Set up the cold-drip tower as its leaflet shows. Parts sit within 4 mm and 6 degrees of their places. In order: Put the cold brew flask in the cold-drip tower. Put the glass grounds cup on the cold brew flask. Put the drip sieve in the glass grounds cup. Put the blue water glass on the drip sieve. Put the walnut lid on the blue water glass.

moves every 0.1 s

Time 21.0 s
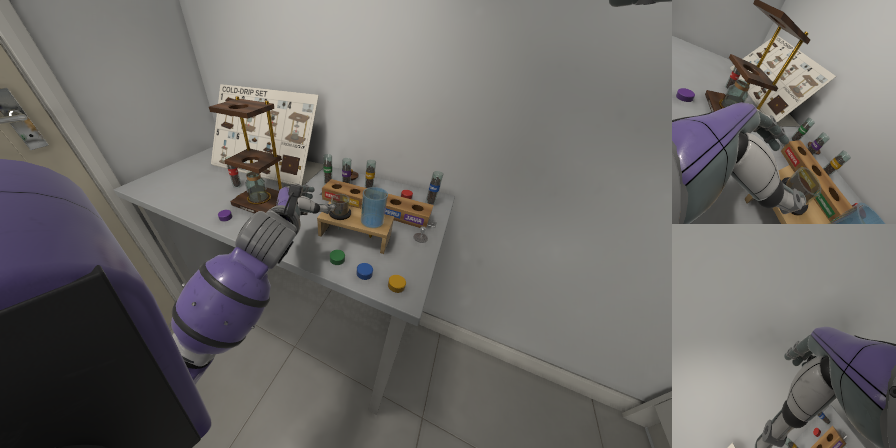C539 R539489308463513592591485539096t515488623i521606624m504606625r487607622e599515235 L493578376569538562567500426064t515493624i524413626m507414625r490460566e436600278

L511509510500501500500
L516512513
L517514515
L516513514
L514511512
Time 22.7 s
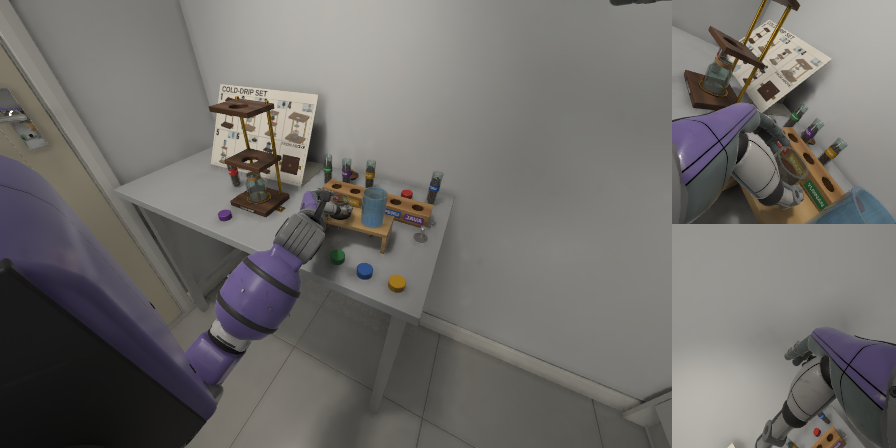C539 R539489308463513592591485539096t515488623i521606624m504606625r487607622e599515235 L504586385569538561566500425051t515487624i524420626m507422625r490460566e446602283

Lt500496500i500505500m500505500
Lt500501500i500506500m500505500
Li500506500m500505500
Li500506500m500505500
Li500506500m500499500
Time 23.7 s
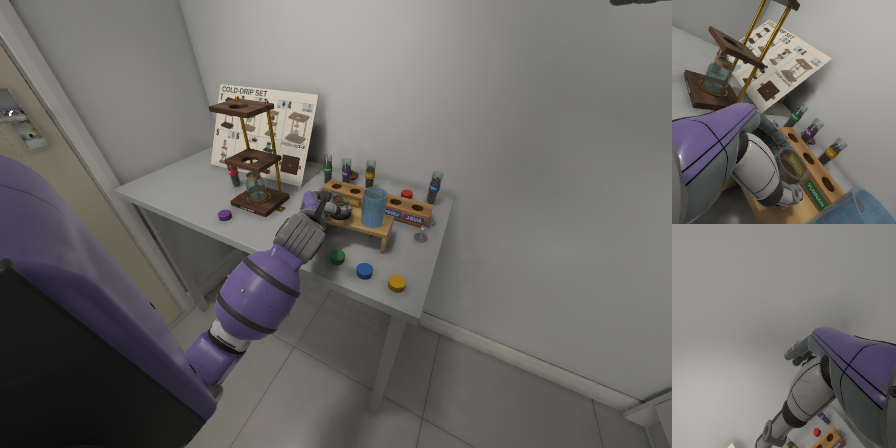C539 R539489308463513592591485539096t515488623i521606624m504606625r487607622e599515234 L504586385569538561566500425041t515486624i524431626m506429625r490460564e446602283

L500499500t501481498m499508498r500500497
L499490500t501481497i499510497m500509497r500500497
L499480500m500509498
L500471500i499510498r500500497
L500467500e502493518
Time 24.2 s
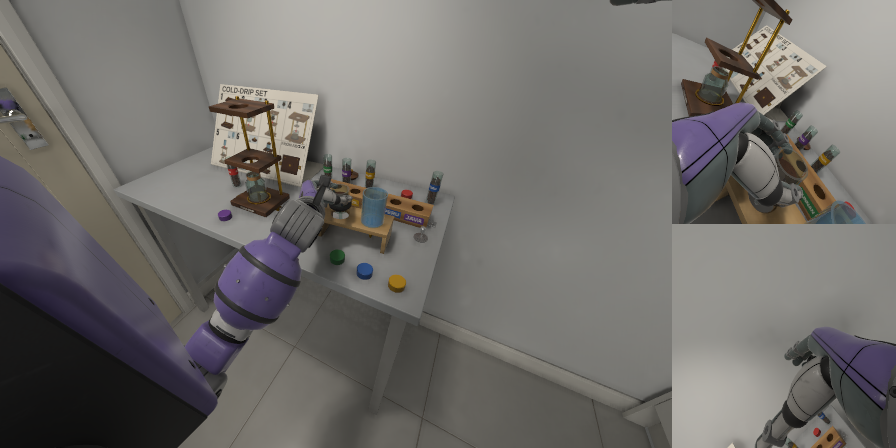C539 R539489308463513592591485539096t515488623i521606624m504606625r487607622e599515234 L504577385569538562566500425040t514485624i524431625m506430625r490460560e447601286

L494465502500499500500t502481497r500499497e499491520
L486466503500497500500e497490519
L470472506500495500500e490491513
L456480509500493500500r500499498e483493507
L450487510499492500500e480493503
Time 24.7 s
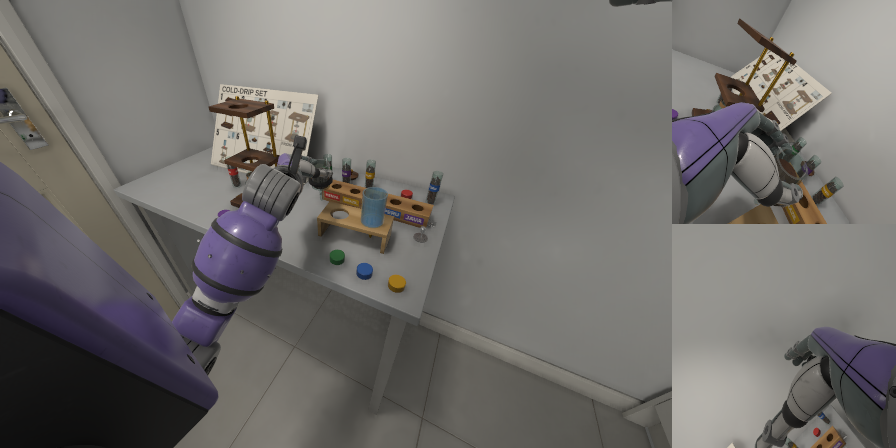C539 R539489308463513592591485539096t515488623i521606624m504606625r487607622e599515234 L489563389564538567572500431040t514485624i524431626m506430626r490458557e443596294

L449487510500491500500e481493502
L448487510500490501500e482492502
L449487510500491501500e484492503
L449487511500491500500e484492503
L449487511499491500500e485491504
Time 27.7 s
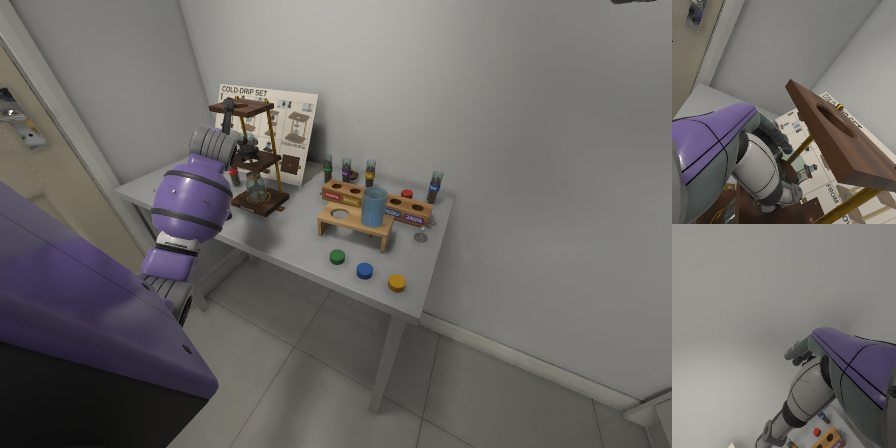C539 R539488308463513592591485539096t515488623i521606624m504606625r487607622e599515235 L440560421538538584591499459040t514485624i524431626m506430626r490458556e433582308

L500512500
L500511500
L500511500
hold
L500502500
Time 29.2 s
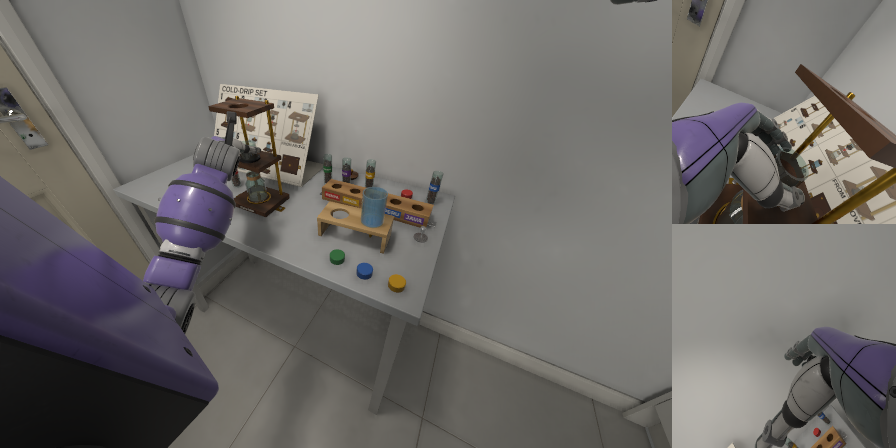C539 R539488308463513592591485539096t515488623i521606624m504606625r487607622e599515235 L440564421538538584591499459051t515491624i524425626m507424625r490458557e434584306

Lt500505500r500501505
Lt500501500r500501506
L500500499t500497500r500501505
L496499491t500496500
L492499482r500500502e488504487
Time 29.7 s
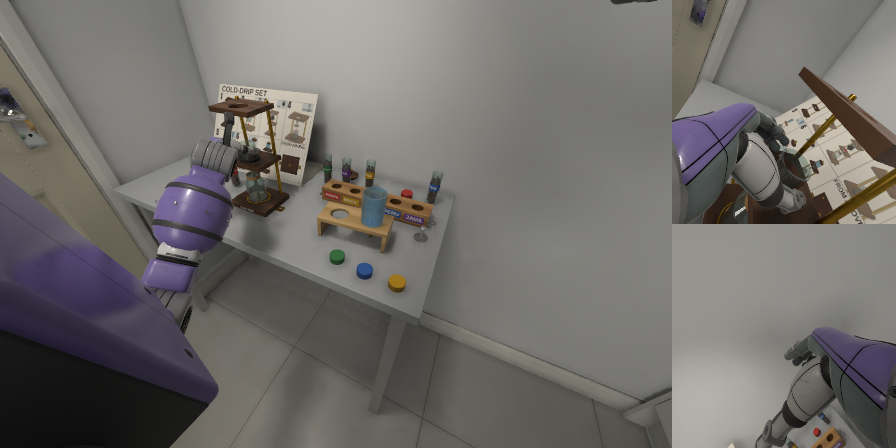C539 R539488308463513592591485539096t515488623i521606624m504606625r487607622e599515234 L439564418538538584591499459061t515492624i524416625m507416625r490460565e433585304

R500500499 L488498475r500500501
L487496471
L489497475
L492498482
L495499491
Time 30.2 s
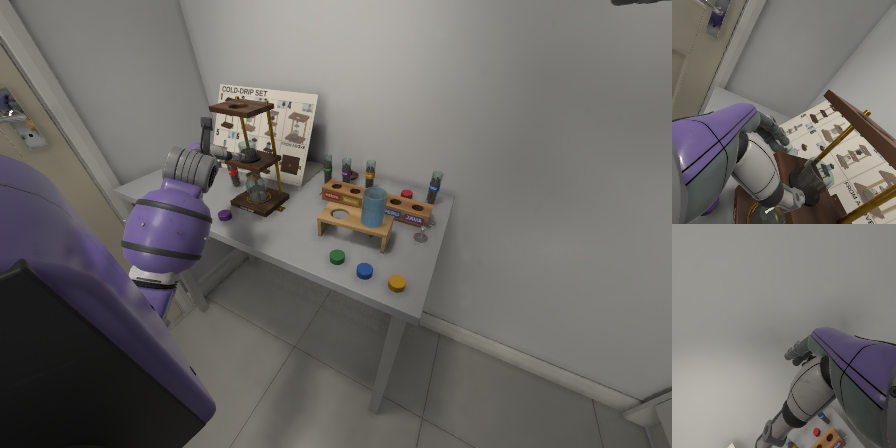C539 R539489308463513592591485539096t515488623i521606624m504606625r487607622e599515234 L434563406538538584591499459060t515491624i524416625m507416625r490460566e427589295

L498499497
hold
hold
Lt500501500i499499500m500501500
Lt500505501i498494501m499511498
Lt500513500i495486500m498532479
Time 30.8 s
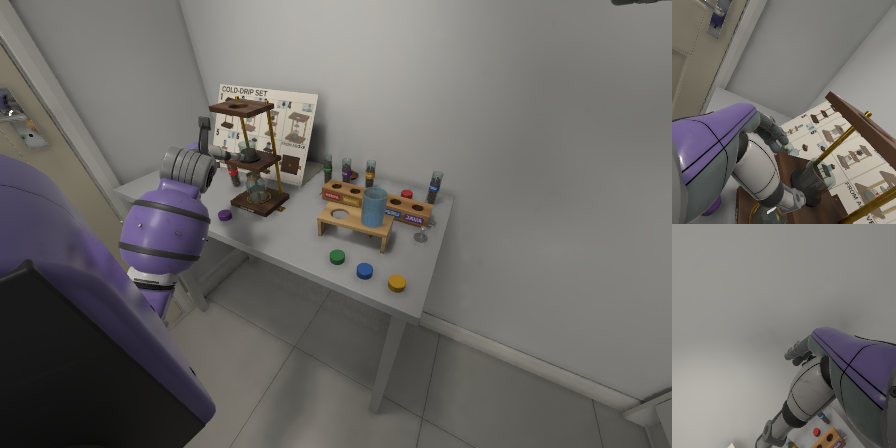C539 R539489308463513592591485539096t515488623i521606624m504606625r487607622e599515234 L434563406538538584591499459062t515494625i522412626m506422624r490460566e427589295

Lt500518499i494484499m499538460
Lt501516498i494485497m501527455
Lt500510498
Li498496499m501501489
Lm500500496
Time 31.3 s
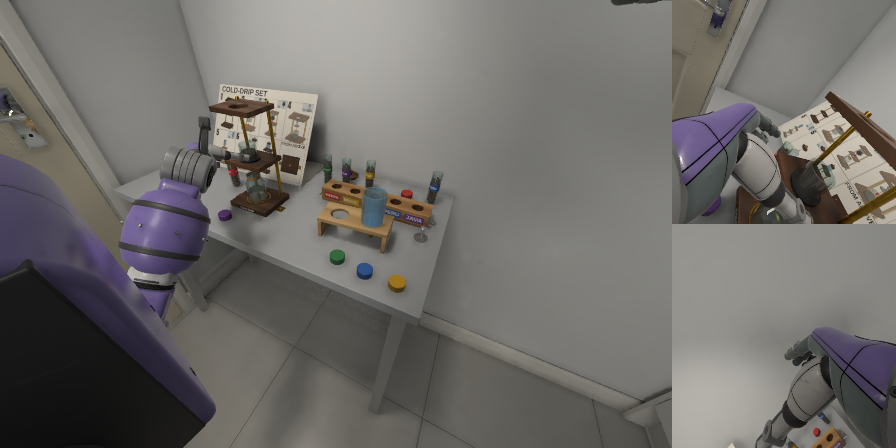C539 R539489308463513592591485539096t515488623i521606624m504606625r487607622e599515234 L434563406538538584591499459072t515512623i516394623m506456577r490460566e427589295

hold
hold
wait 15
L509499496499501500500t500492502i499502501
L520498491t500487502i499507502
L533496486500502501500t501483501i500511501e508505499
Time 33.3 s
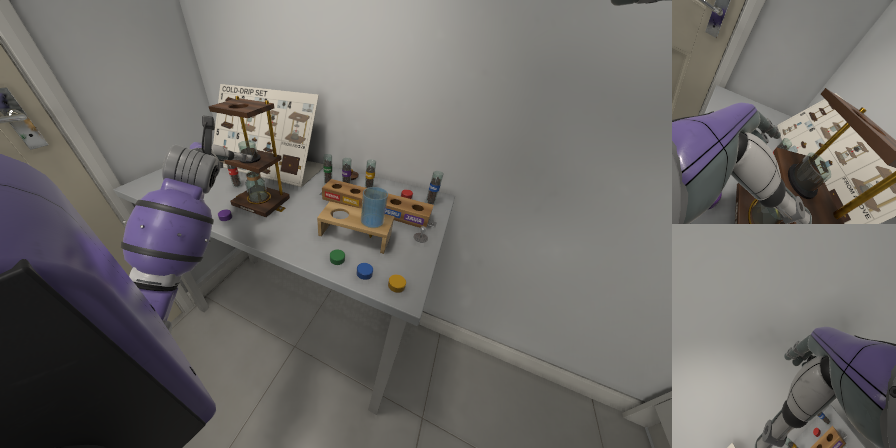C539 R539489308463513592591485539096t515488623i521606624m504606625r487607622e599515234 L438562404539539584591499458064t515506624i515397624m506456575r490460566e428590295

L542494482500503501500t500488500i500513501e510505500
L546493480499503501500t500490500i500512500e513505502
L549493479499503500500t500489500i500512500e517505504
L550494481499504500500t500485500i500512500e519504507
L551495482499504501500t500487500i500511500e521503509
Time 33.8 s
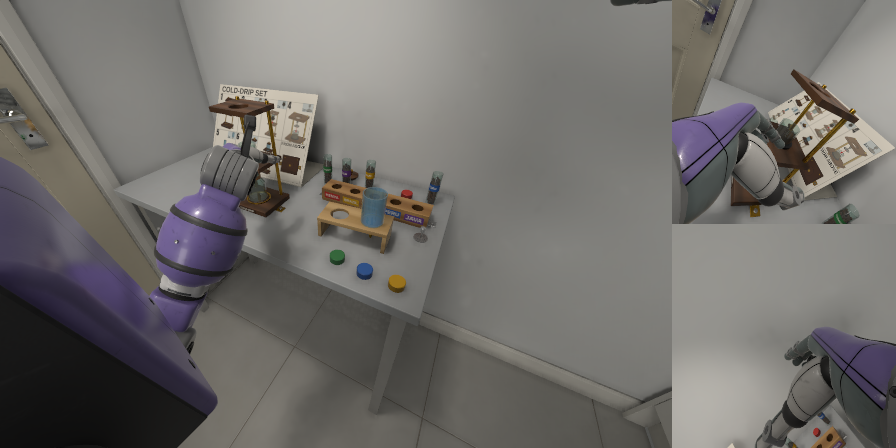C539 R539489308463514592591485539096t515488623i521606624m504606625r487607622e599515234 L462559394542540581589499454034t515486625i515417626m506456575r490460566e436592296

L552495484499503501500i500512500e524501512
L553495487499502500500t500499500i500504500m500500499e528499513
L553496491499502500500t500502500i500502500
L553496493499503500500t500500499i500503500
L554497494t501493498i501510498m500500499r500500499
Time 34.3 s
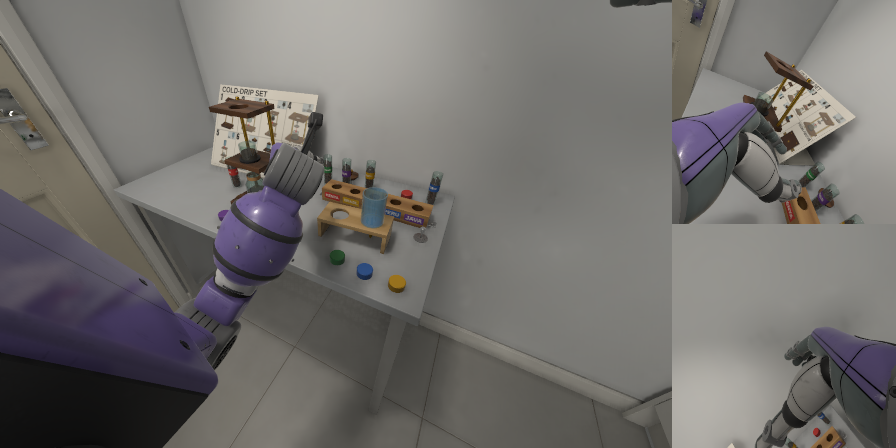C539 R539489308463514592591485539096t515488623i521606624m504606625r487607622e599516234 L490557387545542579587500450024t515480624i515426626m506456574r490460566e452593303

L555496494500502500500t500498500i500503500m500500501r500500501e538496511
L554497494500502501500t500496500i500504499m500501500r500499500e536494509
L554497494t499502501i499497501m500500501r500500501e538493507
L553497494500502500500e539492504
L553498494499502500500e538491502
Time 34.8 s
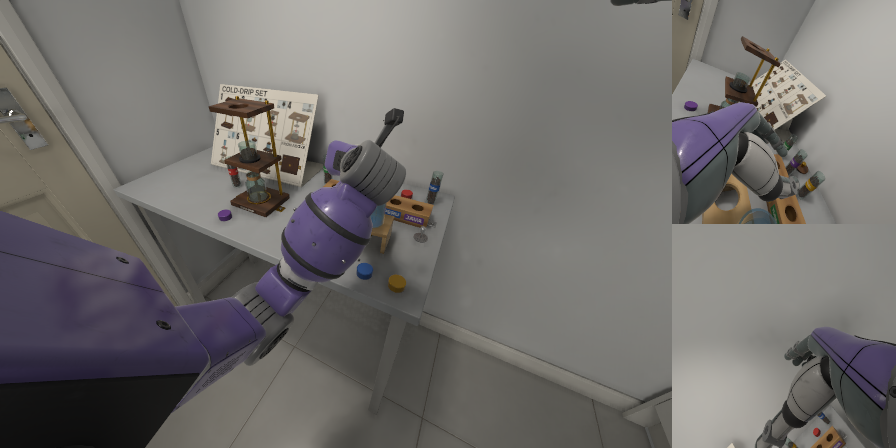C539 R539489308463513592591485539096t515488623i521606624m504606625r487607622e599515234 L519555384547542577585500448018t515477624i515429625m506457574r490460566e472589307

L553501493499503500500t500501500e536491499
L552506493499504500500e530491498
L550515492499505501500e518492501
L545522491499506501500e510495501
L539528491498507501500e503497502
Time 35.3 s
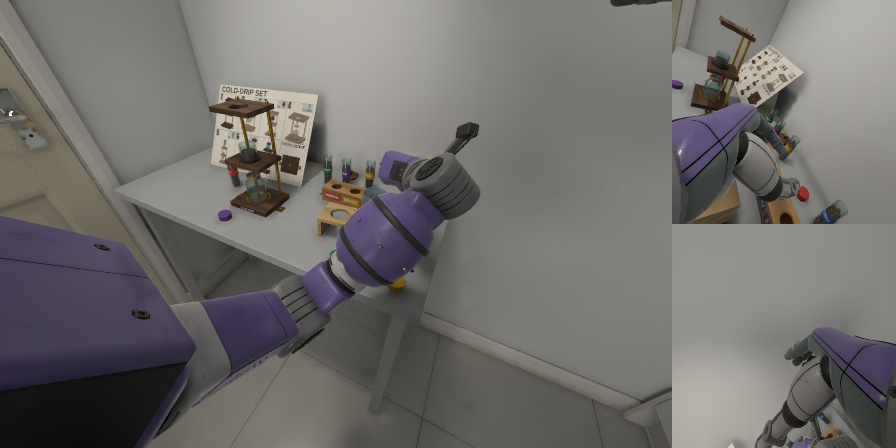C539 R539489308463514592591485539096t515488623i521606624m504606625r487607622e599515234 L546561380551544573582500442020t515477624i515429626m506456574r490460566e486585307

L534529492498508501500e502499500
L524523494498506501500e502501498
L515515496498504501500
L507507498
L502502499500501500500
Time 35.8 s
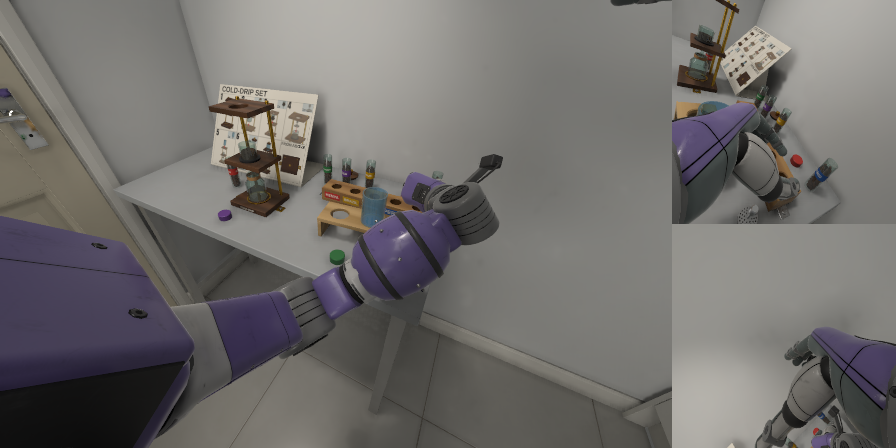C539 R539489308463513592591485539096t515488623i521606624m504606625r487607622e599515234 L557571377557547567576500436020t515477624i515429626m506456574r490460566e488585306

L500501500
hold
L499501500
L500508500
L500516501
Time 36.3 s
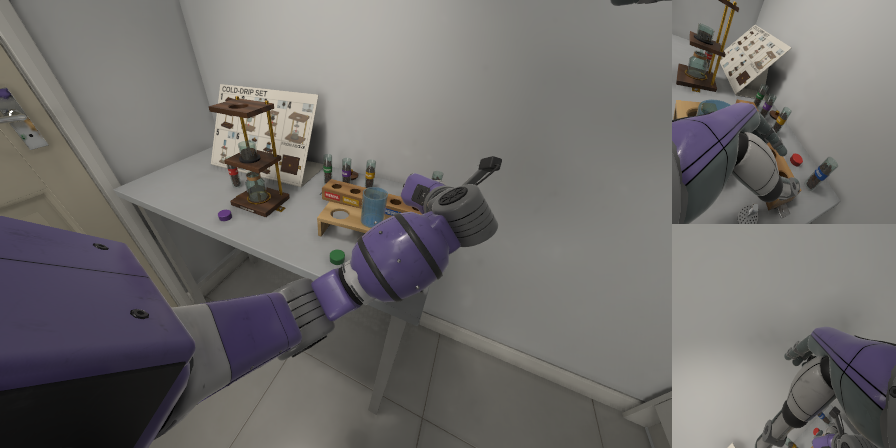C539 R539489308463513592591485539096t515488623i521606624m504606625r487607622e599515234 L557572377557547567576500435020t515477624i515429626m506456574r490460566e487585306

L500525501
L500529501
L501531500
L501531501e494506495
L500530501e494505496
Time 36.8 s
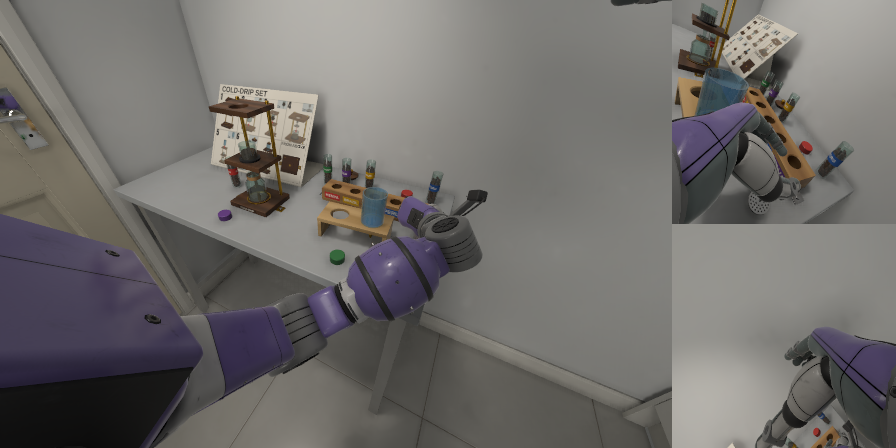C539 R539489308463513592591485539096t515488623i521606624m504606625r487607622e599515234 L558587377557547567576500435020t515477624i515429626m506456574r490460566e484589302

L500528501e495505495
L500525500e497505495
L500521500e498504496
L500516500
L500511500
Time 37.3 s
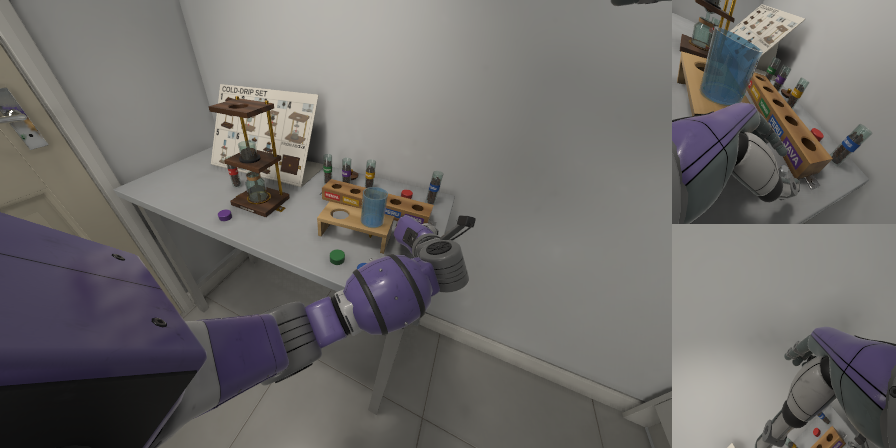C539 R539489308463513592591485539096t515488623i521606624m504606625r487607622e599515234 L558599378557547567576500435020t515477624i515429626m506456574r490460566e483591300

L500507500
hold
hold
hold
Lt500495500i500506500
hold
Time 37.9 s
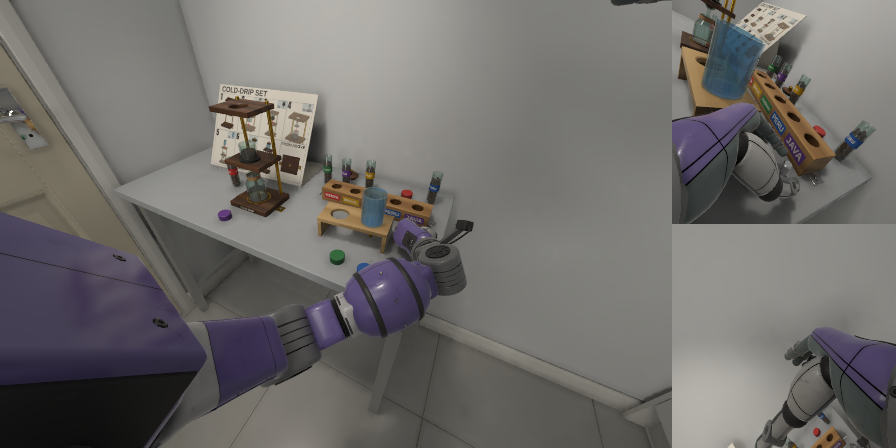C539 R539489308463513592591485539096t515488623i521606624m504606625r487607622e599515234 L558601378557547567576500435016t515475624i515431626m506456574r490460566e483592299

Li500506500
Lt500496500i500507500
Lt500496500i500506500
Lt500496500i501507500
Lt500496500i501507500
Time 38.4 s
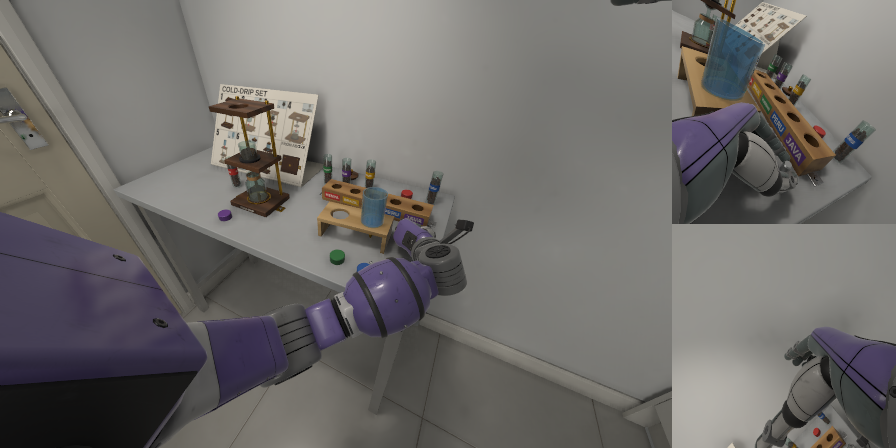C539 R539489308463513592591485539096t515488623i521606624m504606625r487607622e599515234 L558601378557547567576500435005t515469624i516441626m506456574r490460566e483592299

Lt500496500i501507500
Lt500496500i501507499
Lt500498499i501505498
Lt500493498i501508497m500500498r500500498
Lt501488496i502511495m500500497r500500497
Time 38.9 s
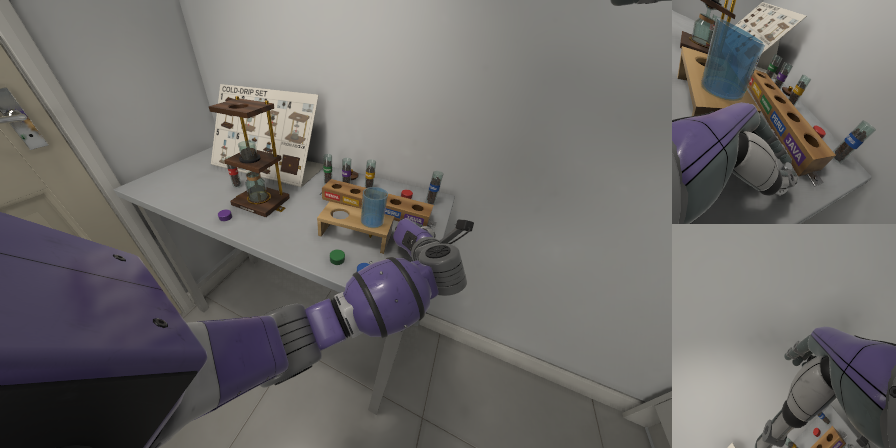C539 R539489308463513592591485539096t515488623i521606624m504606625r487607622e599515234 L558601378557547567576500435002t515468624i516445626m506456573r490460565e483592299

L500494500m500500497
L500484500t501487496i502511496m500500497r500500497
L497471499m500500497r500500497
L493460496500499500500m500500497e498495508
L488452492t502489497m500500497r500500497e497494510
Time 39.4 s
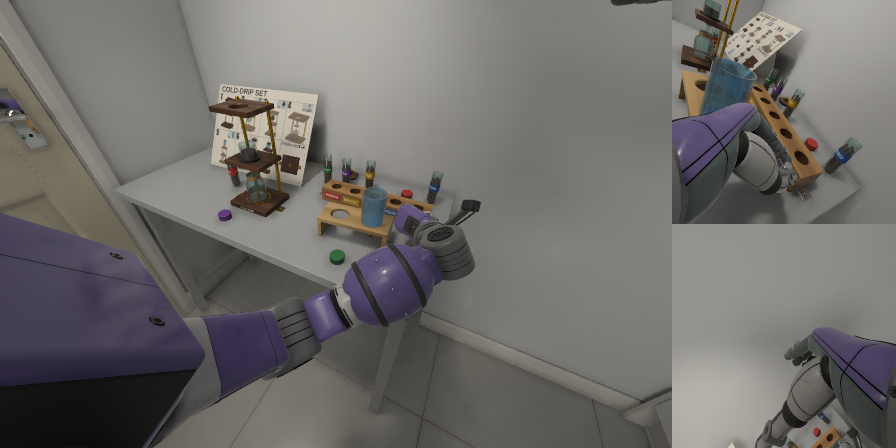C539 R539489308463513592591485539096t515488623i521606624m504606625r487607622e599515234 L556587377557547568577500436001t515467624i517445626m506456569r490460561e483590301

L485448490e498493510
L484448490500499500500i501512496m500500497r500499497e501492510
L483446490e504489511
L482448491500499500500m500500497r500499498e505487513
L480448492e506485514
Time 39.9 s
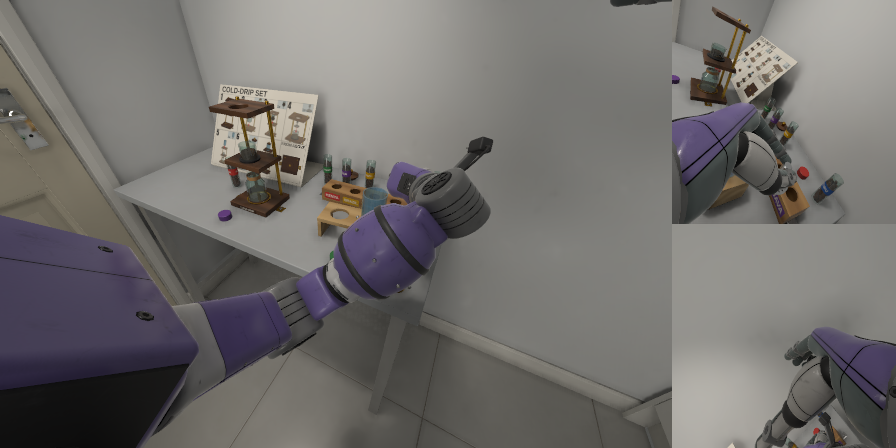C539 R539489308463513592591485539096t515488623i521606624m504606625r487607622e599515234 L547560371556547568577500437001t515467624i516445626m506456565r490459557e483586307

L474453496500499500500m500499498r500499499e501486516
L465459502500498500500e498490511
L456470510e492497506
L451481515500498500500m500500499r500499499e481500506
L449489519500497500500e472501508
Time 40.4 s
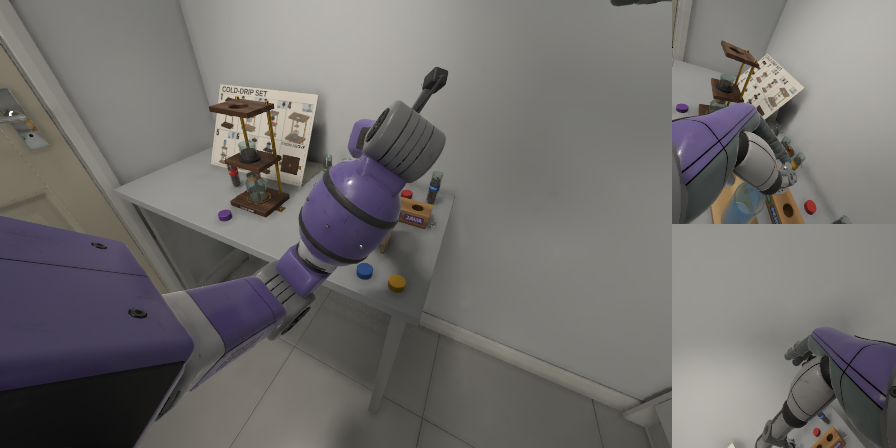C539 R539489308463513592591485539096t515488623i521606624m504606625r487607622e599516234 L526543375554547569579500439002t515467624i516445626m506455563r490458556e479582312

L448491521500497500500e469499509
L448493521500497501500e467500507
L448494519e466500504
L447497518500498500500e465502501
L445500517500498500500e465503498
